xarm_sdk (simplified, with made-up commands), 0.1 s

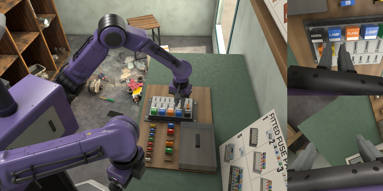R 489 2 293, 0 0 -100, 0 100 0, 94. L 434 514 95, 0 0 -100, -100 -7 0, 18. Base. Camera 701 -223 905, -39 61 -69, 88 47 -7
right.set_servo_cartesian([489.2, 2.2, 292.9, 180.0, -0.1, 179.9])
right.set_gripper_position(850)
left.set_servo_cartesian([433.9, 513.8, 95.1, -179.9, 0.0, -86.2])
left.set_gripper_position(160)
base.move(0.0, 0.0, 0.0)

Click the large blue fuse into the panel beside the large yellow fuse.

right.set_servo_cartesian([489.3, 2.2, 292.8, 179.9, 0.0, 179.9])
left.set_servo_cartesian([433.2, 495.4, 95.9, -179.9, 0.0, -98.2])
base.move(0.2, 0.0, 0.0)
